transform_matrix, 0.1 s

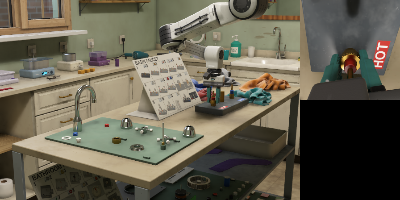R 500 -426 63, 0 0 -100, -100 9 0, 32. Base. Camera 234 1588 529, 27 -94 -23, -96 -28 0
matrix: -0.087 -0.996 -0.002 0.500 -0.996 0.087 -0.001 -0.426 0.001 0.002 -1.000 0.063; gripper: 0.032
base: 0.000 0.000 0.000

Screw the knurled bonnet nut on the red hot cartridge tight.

matrix: -0.537 -0.843 -0.002 0.500 -0.843 0.537 0.000 -0.426 0.001 0.002 -1.000 0.062; gripper: 0.022
